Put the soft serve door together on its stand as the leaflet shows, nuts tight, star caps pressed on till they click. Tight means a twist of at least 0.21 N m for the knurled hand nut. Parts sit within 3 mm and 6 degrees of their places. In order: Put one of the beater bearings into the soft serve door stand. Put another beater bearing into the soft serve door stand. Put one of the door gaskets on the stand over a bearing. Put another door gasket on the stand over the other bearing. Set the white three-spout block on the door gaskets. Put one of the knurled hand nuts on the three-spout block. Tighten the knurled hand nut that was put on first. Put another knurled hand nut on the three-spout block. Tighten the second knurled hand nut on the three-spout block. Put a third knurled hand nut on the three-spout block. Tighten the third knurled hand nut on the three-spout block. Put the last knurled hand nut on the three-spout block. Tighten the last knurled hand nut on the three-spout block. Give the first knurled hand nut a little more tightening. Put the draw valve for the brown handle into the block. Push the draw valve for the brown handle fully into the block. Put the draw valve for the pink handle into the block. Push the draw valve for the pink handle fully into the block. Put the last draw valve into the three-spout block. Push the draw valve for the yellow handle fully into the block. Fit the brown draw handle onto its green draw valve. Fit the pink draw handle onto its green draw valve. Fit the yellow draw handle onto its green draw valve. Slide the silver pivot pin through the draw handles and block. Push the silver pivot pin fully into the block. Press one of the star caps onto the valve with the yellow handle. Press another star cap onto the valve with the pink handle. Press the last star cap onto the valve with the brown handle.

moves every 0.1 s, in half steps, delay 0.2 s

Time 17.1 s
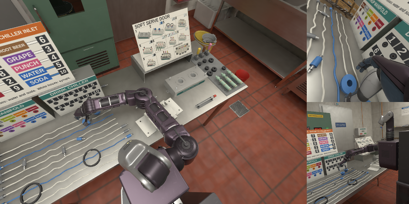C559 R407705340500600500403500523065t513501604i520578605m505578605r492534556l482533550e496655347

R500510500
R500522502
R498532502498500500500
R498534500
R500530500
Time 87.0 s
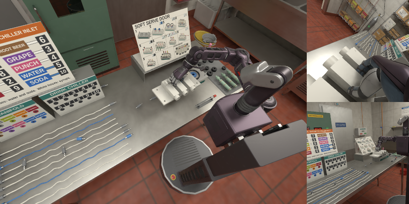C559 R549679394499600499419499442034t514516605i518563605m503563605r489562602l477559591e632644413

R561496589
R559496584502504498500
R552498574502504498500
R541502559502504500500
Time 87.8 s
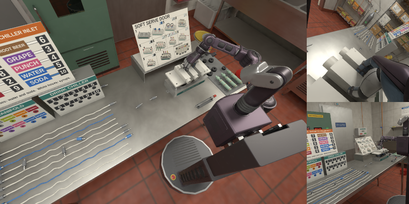C559 R570681426499600499416499446034t513516604i518562606m503563605r489562602l476559591e648647412

Rt500534487l501499500
hold
hold
hold
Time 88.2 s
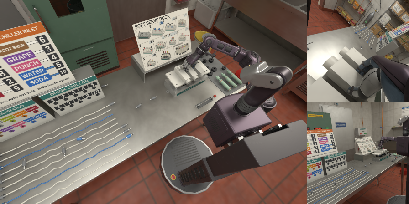C559 R571683426499600500416499446034t513516604i518563606m503563605r489562602l477559591e648648412

hold
R498492494
hold
hold
hold
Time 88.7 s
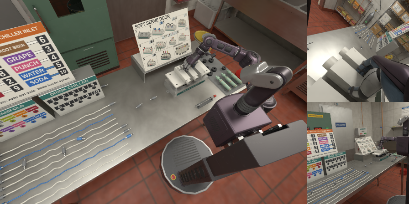C559 R570683426499600500416499446034t513516604i518562606m503563605r489563602l477559591e648648412

hold
R500496496498500498500
R500500494496498496500e496494500
R500502494496498496500i499480494m501489497l499499500e498488500
R500500496e500488500
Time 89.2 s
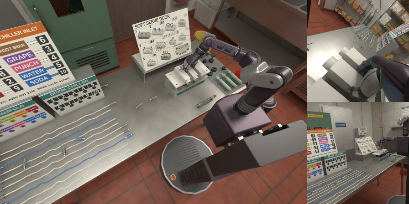C559 R571683426500600499416499446034t513516604i518562606m503563605r489563602l477559591e647648412

R500500498e502488500
R500502498e502488500
R500504496e502494500
R498506496e502492500
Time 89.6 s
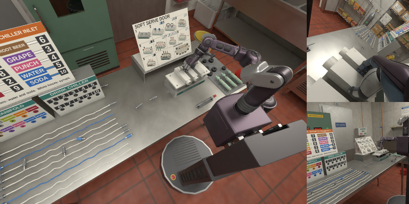C559 R571685425501600497416499446034t512516604i517562605m504563605r489563602l476559591e647646412

R498506496
R498506498
R500504496
R500506496
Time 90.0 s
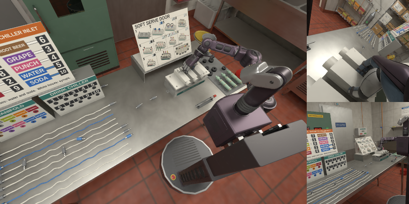C559 R571687425501600497416499446034t512516604i517562605m504563605r489563602l476559591e647645412

R500506496
R498506496
R498504496
R498504498
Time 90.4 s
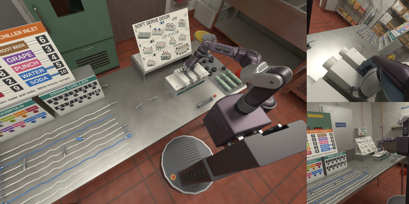C559 R571690425501600497416499446034t512516604i517562605m504563605r489563602l476559591e647646412

R498502498t500534487l501498500
R498500496
hold
hold
